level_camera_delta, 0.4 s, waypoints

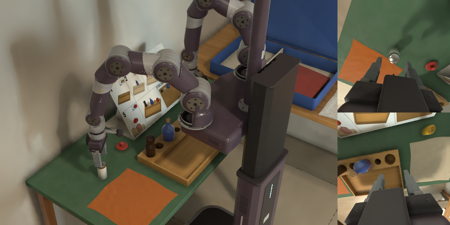R 81 1308 1760, 0 100 -1, 59 1 81, 55. L -288 1382 1435, 0 100 0, 15 0 99, 65. Base. Camera 2293, 0 62 78, 100 1 0

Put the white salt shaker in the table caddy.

R561502577501500499500 L500500500
